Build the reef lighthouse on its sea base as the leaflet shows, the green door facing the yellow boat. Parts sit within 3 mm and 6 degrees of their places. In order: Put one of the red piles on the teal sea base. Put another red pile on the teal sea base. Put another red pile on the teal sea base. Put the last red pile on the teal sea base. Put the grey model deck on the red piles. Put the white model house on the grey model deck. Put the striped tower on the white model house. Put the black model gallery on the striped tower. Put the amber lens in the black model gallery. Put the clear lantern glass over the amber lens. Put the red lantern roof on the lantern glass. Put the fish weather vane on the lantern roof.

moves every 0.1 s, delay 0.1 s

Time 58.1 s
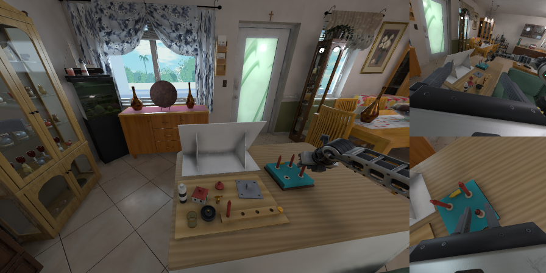C527 R615601374513579560598500478030e620553270 L427523295582507556556505417110e393585238

R498472499500499500503
R491475496500497500500
R482479491501494501500
R470488485501490501500
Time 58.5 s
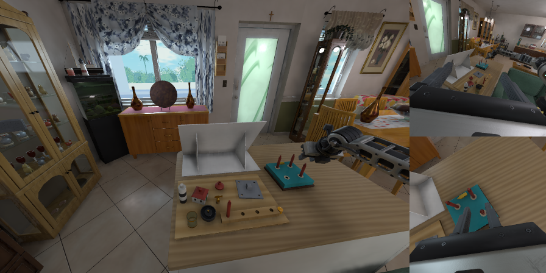C527 R613588373511579561598500481033e621550269 L427523295582507556556506417110e393585238

R458496480501487500500
R452499478502486500500
R451500476502485501500
R451500475501484501500
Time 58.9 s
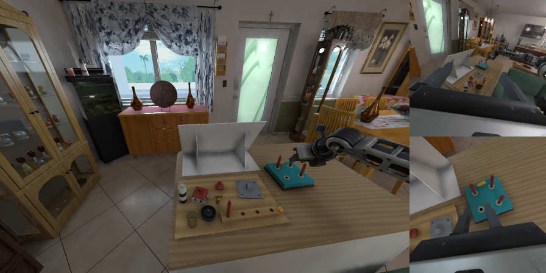C527 R597586365501577564600500498033e625545264 L427523295582507556556506417110e393585238

R450500475501484501500
R450500476501484501500
R450499476502483501500
R450499475502483501500
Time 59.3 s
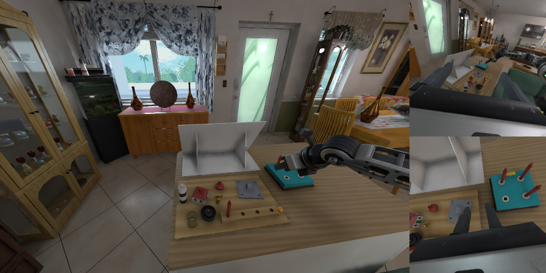C527 R573586353483575563597501524033e626543261 L427523295582507556556506417110e393585238

R451499475502484501500
R451499475501484501500
R450499475501484501500
R450499475502484501500e493512514
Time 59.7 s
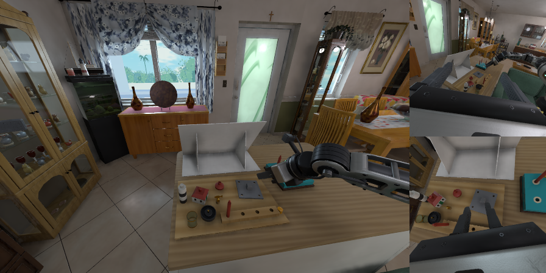C527 R551585342467574559588501547033e625545263 L427523295582507556556506417110e393585238

R451499475502484501500e491514516
R452499475502485501500
R455501476501486501500
R463506480501488501500
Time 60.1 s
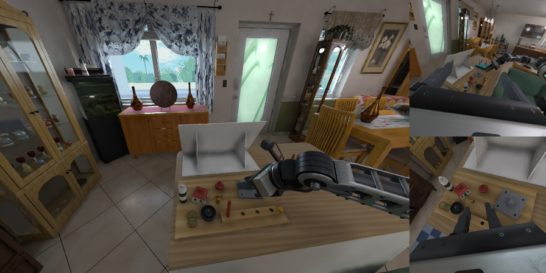C527 R530585331454571552575500566033e621552270 L427523295582507556556506417110e393585238

R473512486501491500500
R485514492500495500500
R495512497
R500507499
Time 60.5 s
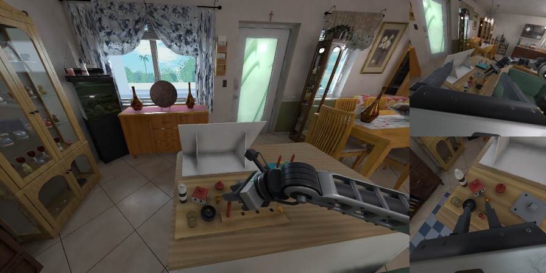C527 R520590326448571548567500574033e616560275 L427523295582507556556506417110e393585238

hold
hold
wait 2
R500509501
R500518501
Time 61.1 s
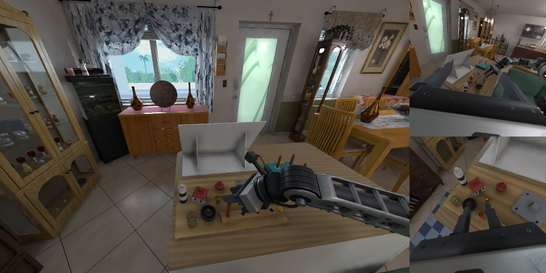C527 R520591326448571547567500574033e616560274 L427523295582507556556506417110e393585238

R500524500
R500523500
R500519500
R500514499
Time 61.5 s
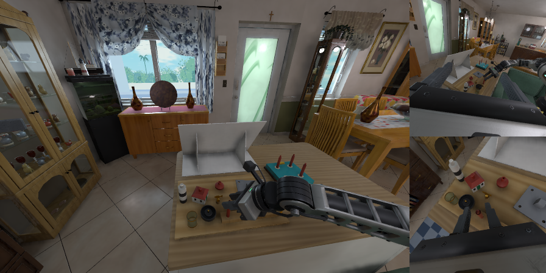C527 R520600326448571547567500574033e615563272 L427523295582507556556506417110e393585238

R500508500
hold
hold
R501499500501500500467
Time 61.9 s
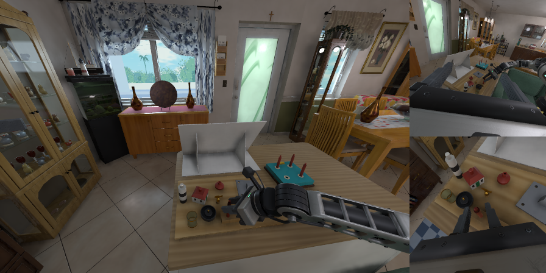C527 R520604326448571547567500574033e615565272 L427523295582507556556506417110e393585238

hold
R500500500
hold
hold
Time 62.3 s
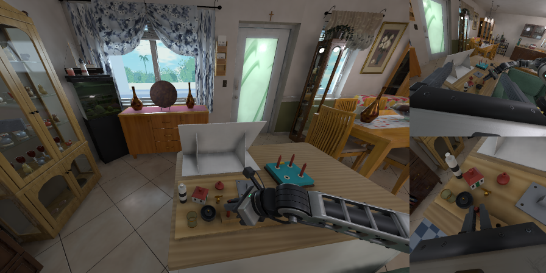C527 R520603326448570548567499574010e615565271 L427523295582507556556506417110e393585238

hold
R500493500
R500485500
R501481501500501500500
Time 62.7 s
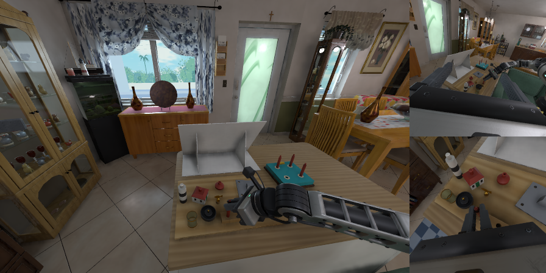C527 R520602326448570548567500574011e615565272 L427523295582507556556506417110e393585238

R503482502
R507485504500502500500
R513487508500504500500
R523491514500508500500
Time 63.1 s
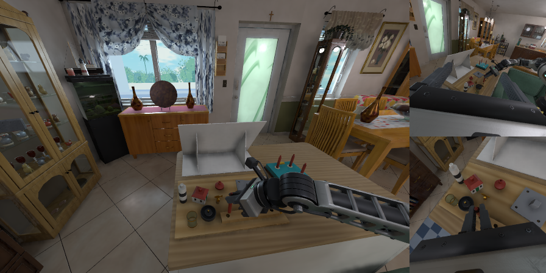C527 R522595327449570549569500573011e617561272 L427523295582507556556506417110e393585238

R532495520500511500500
R540497524500514500500
R545497527500516500500
R547497528500516500500
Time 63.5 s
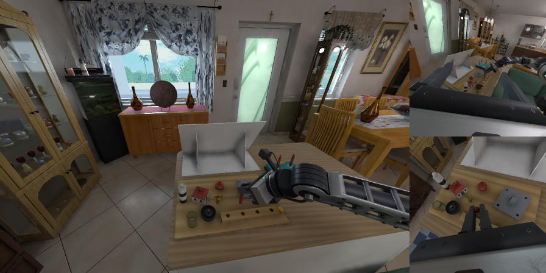C527 R533592334455571555577500564011e621555268 L427523295582507556556506417110e393585238

R547496527500516500500
R547496527500516500500
R547497527500516500500
R547496527500517500500
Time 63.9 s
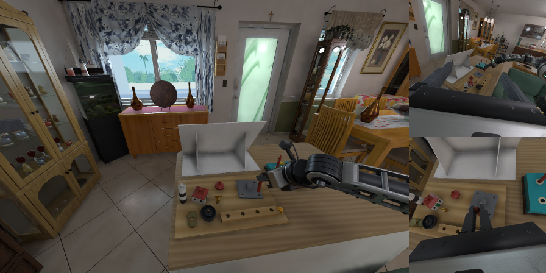C527 R555590347471571565591500540011e625548263 L427523295582507556556506417110e393585238

R547496527500517499500
R547496527501516499500
R546496527501516500500
R546497525500516500500e497501507
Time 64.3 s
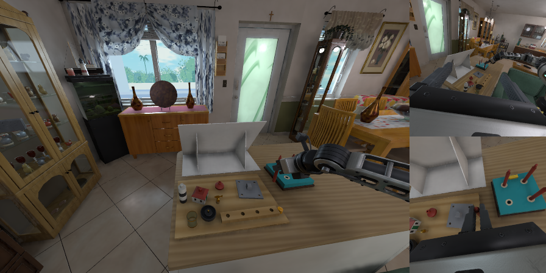C527 R576589359488571570599500517011e625546262 L427523295582507556556506417110e393585238

R543499523500515500500
R535504519500512500500
R525511514500508499500
R513513508501504499500
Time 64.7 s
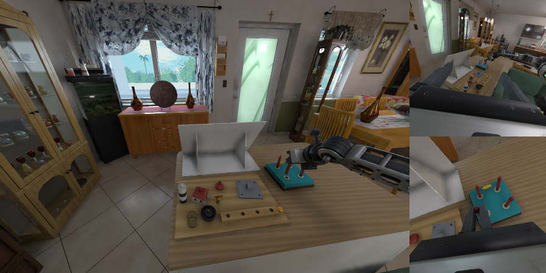C527 R594589369503571571600501495011e624548265 L427523295582507556556506417110e393585238

R505511503500502500500
R501506500
hold
hold
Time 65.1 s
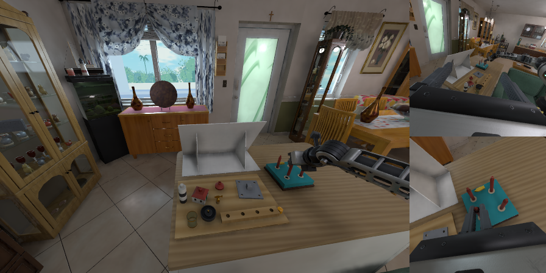C527 R598593371506571571600500491011e623550266 L427523295582507556556506417110e393585238

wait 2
R500501500
R499503500
R498505500
R498505500
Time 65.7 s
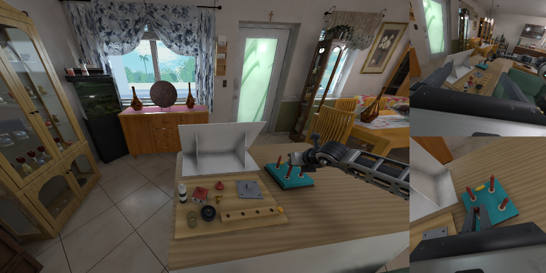C527 R597594371506571570600500491011e623550266 L427523295582507556556506417110e393585238

R499505500
R500505500
R500505500
R500505500
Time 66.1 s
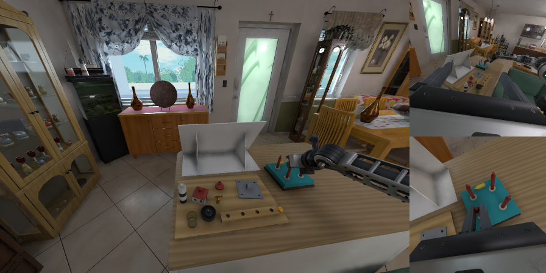C527 R597597371506571570600500491011e623551266 L427523295582507556556506417110e393585238

R500506500
R500507500
R500506500
R500506500
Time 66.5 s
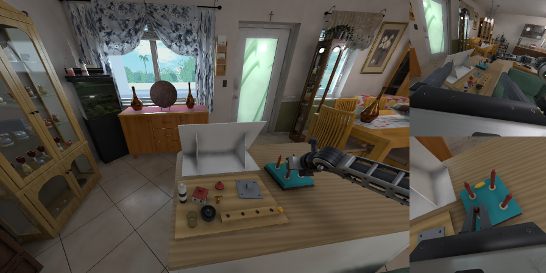C527 R597599371506571571600500491011e622552266 L427523295582507556556506417110e393585238

R500506500
R500505500
R500505500
R500505500
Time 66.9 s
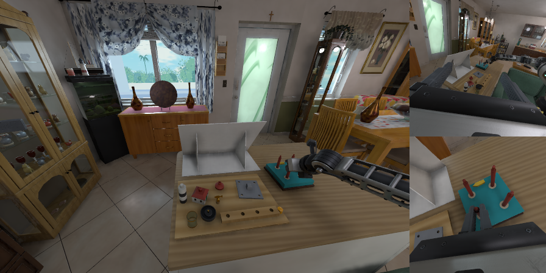C527 R597602371506571570600500491011e622553266 L427523295582507556556506417110e393585238

R500504500
hold
R500504500
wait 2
R500502500500500500520
R500499500
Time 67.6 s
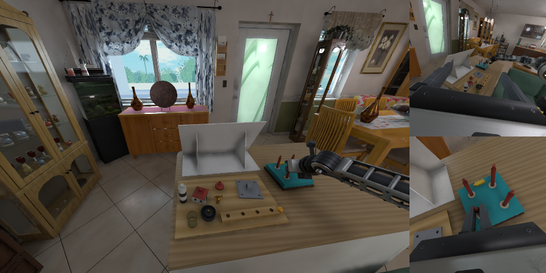C527 R597602371506570571600500491011e622553267 L427523295582507556556506417110e393585238

R500490500
R500480500
R500474500
R499471500499500500512
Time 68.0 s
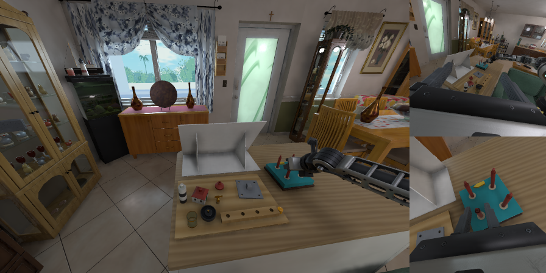C527 R597598371506570571600500491031e623552266 L427523295582507556556505417110e393585238

R495472499
R489475498
R479488495499499500500
R469502493497499500500
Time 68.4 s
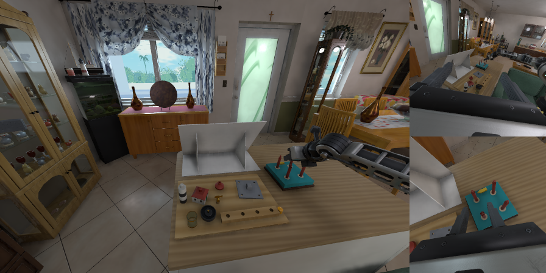C527 R596588371506571570600500491043e623549267 L427523295582507556556506417110e393585238

R461514492497499500500
R456522491497499500500
R455525490496499500500
R455524491496499500500e483520518
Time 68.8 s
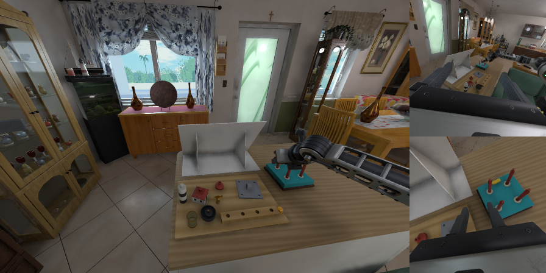C527 R579591367505574567600500493043e619555272 L427523295582507556556506417110e393585238

R455523491497499501500e482519517
R457522491497499501500
R464520492497499500500
R472515494
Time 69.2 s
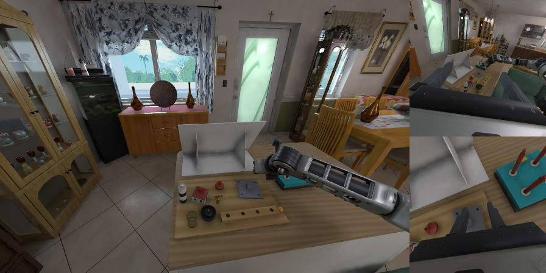C527 R560601363504577564600500494043e611564279 L427523295582507556556506417110e393585238

R481510495499500500500
R488507496
R494504499
R498501500
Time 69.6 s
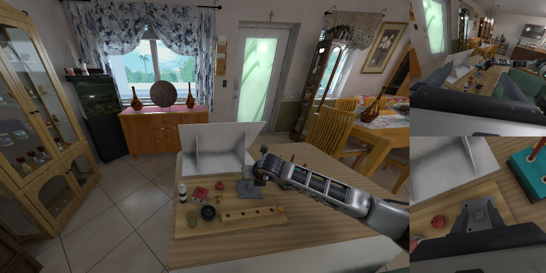C527 R551605361504578562600500495043e605569282 L427523295582507556556506417110e393585238

hold
hold
hold
hold
R501507500
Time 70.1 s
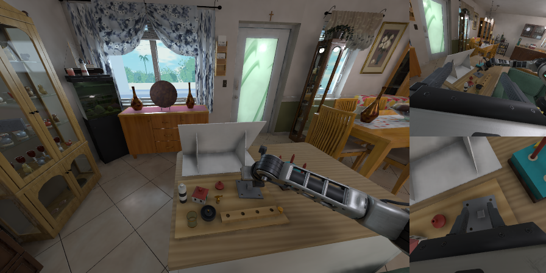C527 R550606361504578562600500495043e605569283 L427523295582507556556506417110e393585238

R501514500499500500500
R500519500
R500519500
R500515499
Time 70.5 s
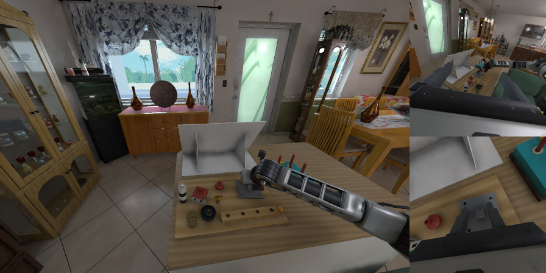C527 R550611361504579561600500495043e605571282 L427523295582507556556506417110e393585238

R500509499
R500505499
R500502500
hold
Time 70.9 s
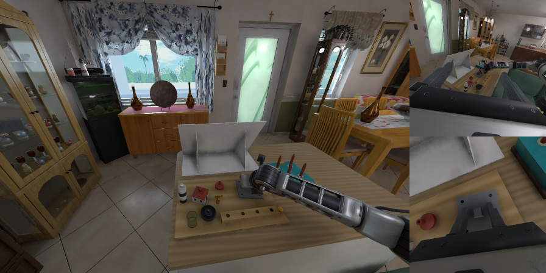C527 R550616360503579561600500495043e604572281 L427523295582507556556506417110e393585238

R500500500500500500468
hold
hold
hold
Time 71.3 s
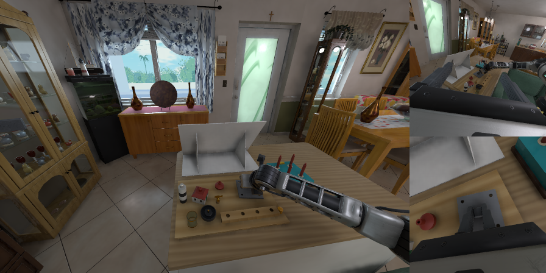C527 R550616361504579561600500495019e604572281 L427523295582507556556506417110e393585238

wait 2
R500490500
R501480501
R502471501500499501500
R505466501
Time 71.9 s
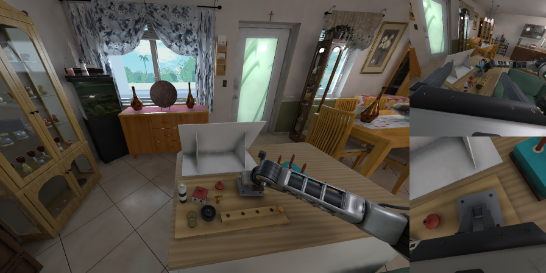C527 R551610361503579561600500495019e605571282 L427523295582507556556506417110e393585238

R510464501500499500500
R514465501
R520469502500498500500
R526472503500497500500
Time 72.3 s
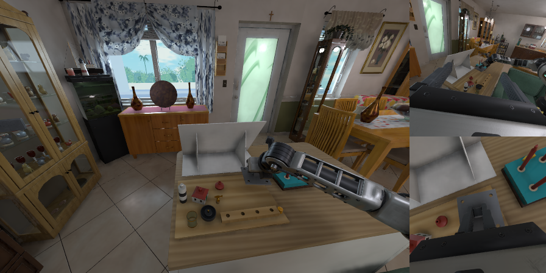C527 R555595361502579561600500497019e608565282 L427523295582507556556506417110e393585238

R534476504500496500500
R541480504500496500500
R546486504500496500500
R548490505500495500500
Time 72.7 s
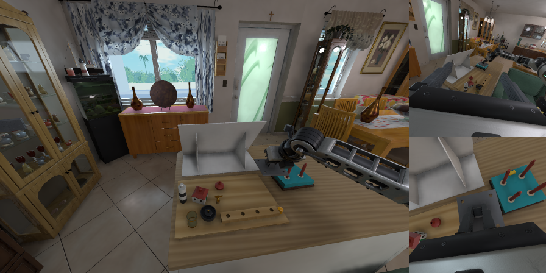C527 R571586363498579561600500503019e616556276 L427523295582507556556506417110e393585238

R549493505500495500500
R548494504500495500500
R547495504500495500500
R545497504500496500500
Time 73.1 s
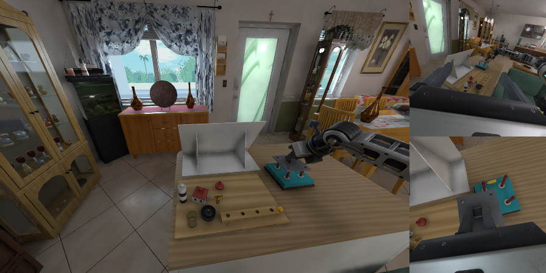C527 R592583364493579561599500510019e623547266 L427523295582507556556506417110e393585238

R537504504501497499500
R526510502501497499500
R514512501
R505510500
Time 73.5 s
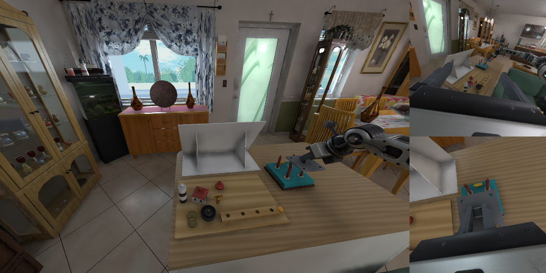C527 R606584366491579561599500515019e626543262 L427523295582507556556506417110e393585238

R500506500
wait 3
R500500500
hold
hold
R499500507
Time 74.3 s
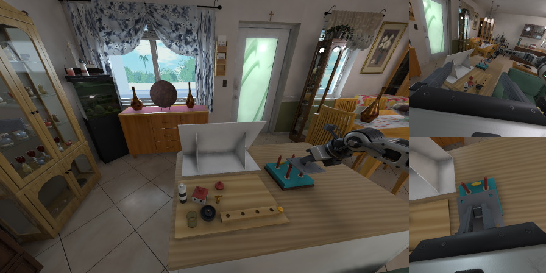C527 R607587366491579561599500515019e626543262 L427523295582507556556506417110e393585238

R497500515
R496500523e489516521
R496499527500501500500
R496499525
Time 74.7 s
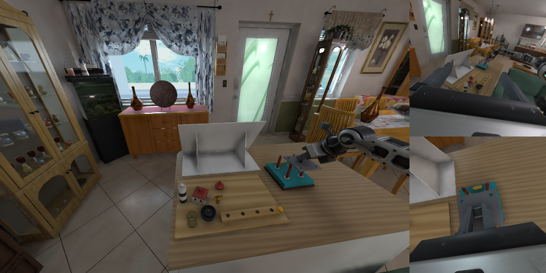C527 R606587370491579561599500515019e623548267 L427523295582507556556506417110e393585238

R496501520500501500500
R498503513
R499504507
R500503502
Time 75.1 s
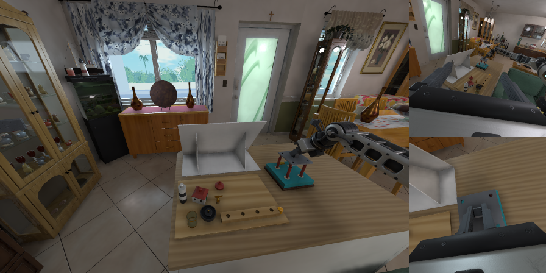C527 R604588381491579560599500514019e617553276 L427523295582507556556506417110e393585238

hold
hold
hold
R500501500
R500503500
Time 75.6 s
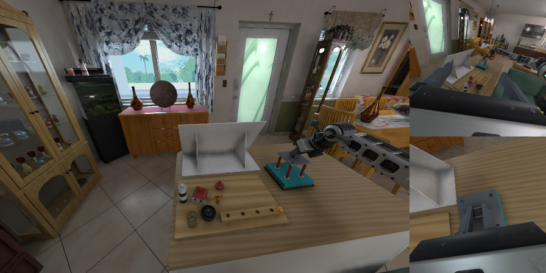C527 R604589381491579561599500514019e617553276 L427523295582507556556506417110e393585238

R500505500
R500506500
R500506500
R500505500
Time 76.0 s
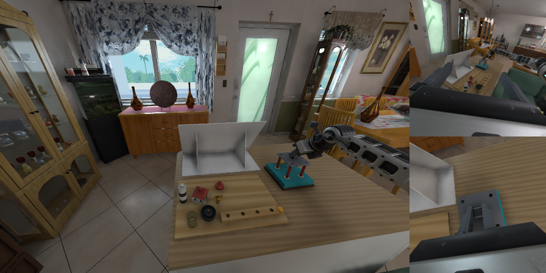C527 R604590381491579561599500514019e617554276 L427523295582507556556506417110e393585238

R500505500
R500505500
R500504500
R500502499
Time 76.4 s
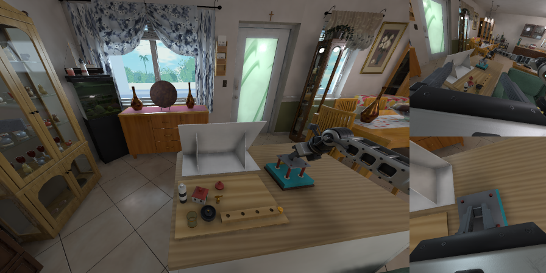C527 R604593381491579561599500514019e616555276 L427523295582507556556506417110e393585238

hold
R500502500
hold
R500501500500500501520
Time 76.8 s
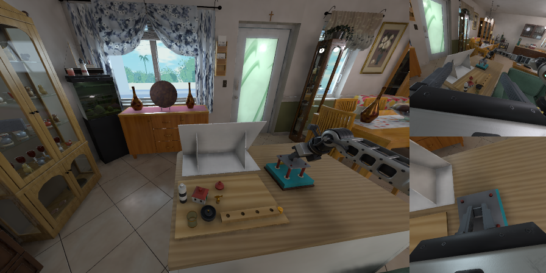C527 R605593381491579561599500514019e617555276 L427523295582507556556506417110e393585238

R500500500
R500494500
R500483500500500500500
R497477499499501500497
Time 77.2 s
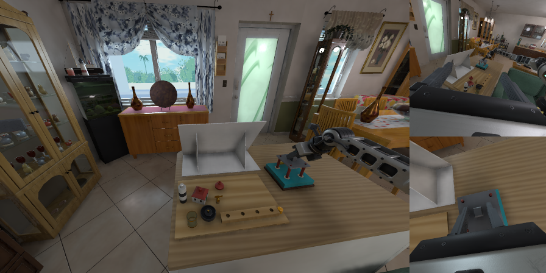C527 R604592381491579561599500514039e617555276 L427523295582507556556505417110e393585238

R491477498499503500500
R481485495499507501500
R470495491498512502500
R462503488497516502500
